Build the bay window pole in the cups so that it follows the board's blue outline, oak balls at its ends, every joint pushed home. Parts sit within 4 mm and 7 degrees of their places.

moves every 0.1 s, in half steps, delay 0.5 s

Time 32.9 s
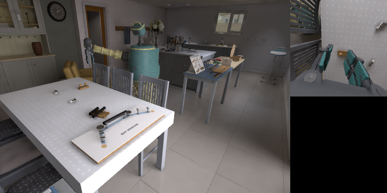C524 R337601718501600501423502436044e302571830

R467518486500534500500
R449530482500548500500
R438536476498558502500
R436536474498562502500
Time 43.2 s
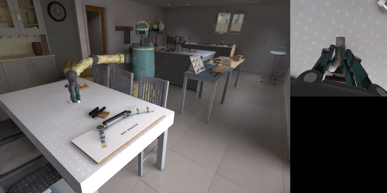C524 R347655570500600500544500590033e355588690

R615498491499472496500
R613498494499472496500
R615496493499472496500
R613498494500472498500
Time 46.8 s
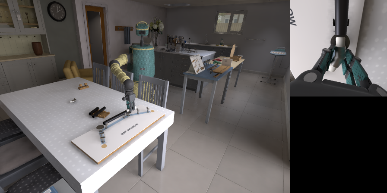C524 R472668559506600507441498581033e420596665

R495500495493500505500
R494502491491500506500
R491502487493502505500
R492504489495502505500
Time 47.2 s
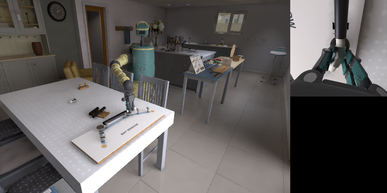C524 R471668558505600507441498581033e421597664

R492504489496500503500
R494502491
R497500495
R497500496
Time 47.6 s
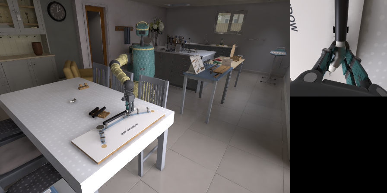C524 R469668556502600502441499581033e421596664

hold
R500500500
hold
hold
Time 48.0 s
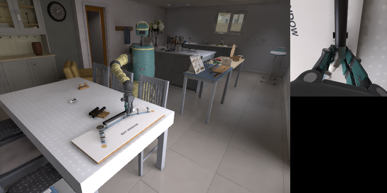C524 R468669554500600501441500581033e422597664

R500500502500500500516
hold
R500500500
hold
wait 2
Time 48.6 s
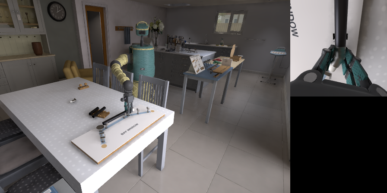C524 R468669554500600500441500581033e422597664

hold
hold
hold
hold
R502472500
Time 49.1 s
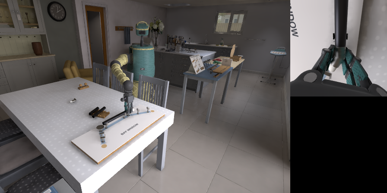C524 R468669554500600500441500581048e422597664

R496444501500498500495
R475428505500494500500
R447434511500486500500
R417460513500480500500
R399488516500476500500
R395502517500472500500
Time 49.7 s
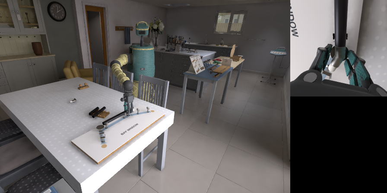C524 R468665554501600500441500581048e421593664

R396502519500472500500
R396500519500474500500
R395500517500474500500
R395502517500474500500
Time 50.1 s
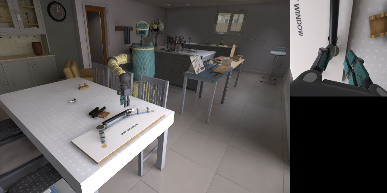C524 R454654556500600500432500573044e405587668

R395504517500472500500
R398510518500470502500
R405520517500472502500
R431542512500482500500
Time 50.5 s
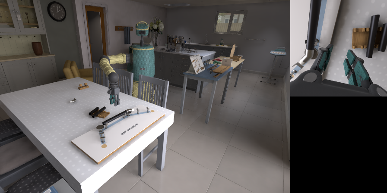C524 R431655560500600499418501558044e386586674

R456556507500492500500
R480550504
R492532502
R500514502
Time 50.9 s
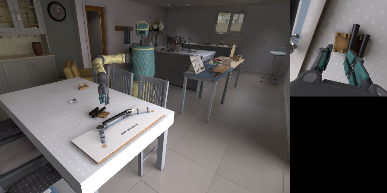C524 R408657564500600499408500538044e372587680

hold
hold
hold
R502516500502500500500
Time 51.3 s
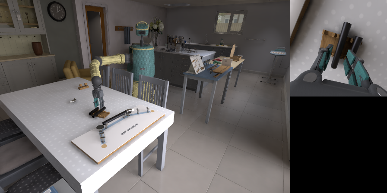C524 R400667566500600500405500533044e368592681

R502532498
R502542498
R500540500
R500530502
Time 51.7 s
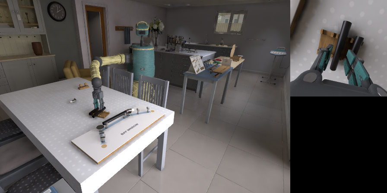C524 R399669566500600499406500533044e368592681

R500520500
R502512500
hold
R502498502
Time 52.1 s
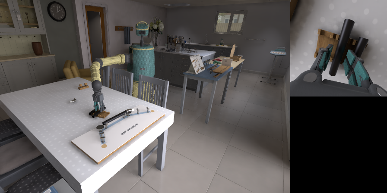C524 R399678566500600500406500533044e370596680

R500496502500500502460
R500498502500500502460
R502500500500500500462
hold
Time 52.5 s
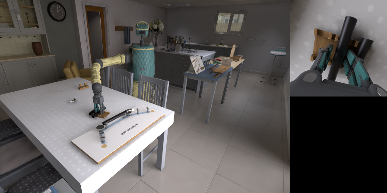C524 R400680565500600500406500533044e371598680

hold
R500500502
hold
hold
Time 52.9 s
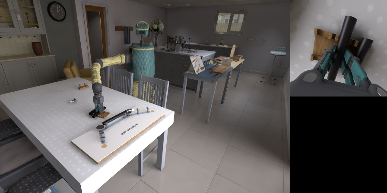C524 R400680565500600500406500533027e371597680

R500472500
R502442500
R508412500
R519402504e497460505
R546414505500510500500e508464498
R575436506500520500500e522472489
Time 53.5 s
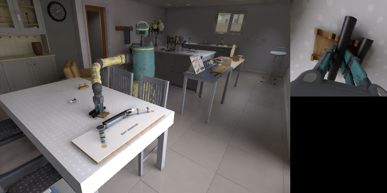C524 R400679566500600501406500533027e370596680

R595464506500524500500e534476485
R606486509500526500500e539484482
R606496509500526500500e543494479
R608496509500524500500
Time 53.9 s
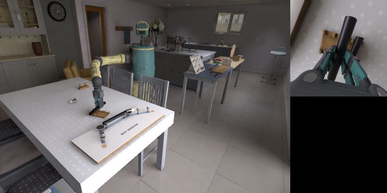C524 R402661566500600500406500534027e370588681

R608498509502526500500
R608498509500526498500
R608498509500526498500
R606498509500526500500
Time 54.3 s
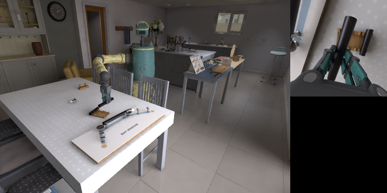C524 R423655567500600500414500551027e378584677

R606498508500524500500
R607498507500524500500
R606496509500526498500
R606498509500526498500
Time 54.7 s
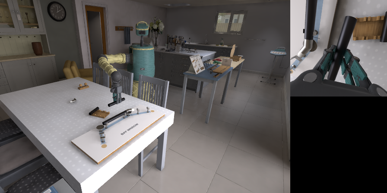C524 R447655568500600500426500567027e390583672

R606498509500526500500
R604502508500524500500
R589514507500522500500
R569526507500518500500
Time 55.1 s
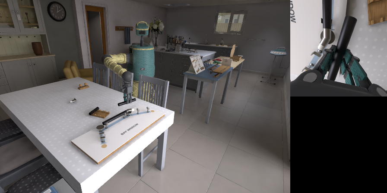C524 R473654570500600501442500582027e405582668

R540532504
R515528501498502498500
R502516502
R500504502500500500500
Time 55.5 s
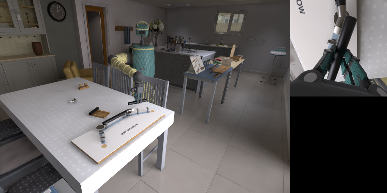C524 R493655571500600501456499590027e422583665

hold
hold
hold
hold
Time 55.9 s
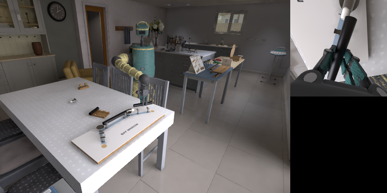C524 R500661572501600500462500593027e425586665

R500498500
hold
hold
R500500500
